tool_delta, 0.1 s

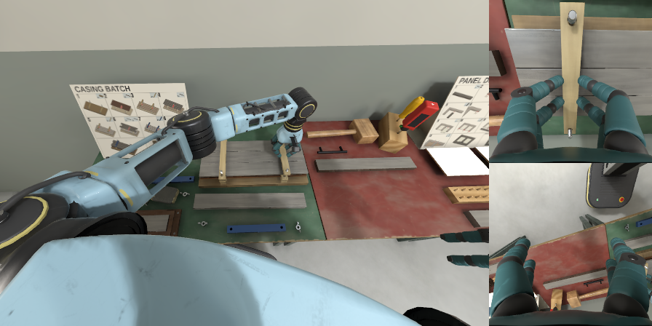R 438 328 6, 0 100 0, -96 0 27, 112, tips 19 -66 131, 19 66 131, -19 66 131, -19 -66 131. L 152 522 381, -2 100 -1, -100 -2 -4, 18, tips 19 18 130, 19 -17 130, -19 -17 130, -19 17 130. Base. Head 16 58. Camera 618, 0 85 53, 100 0 0

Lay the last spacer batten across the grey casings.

R500500500500500500500i500500500r500500500 L501500509502498500485t500489496i500518493m500519492r500481492 B500500500
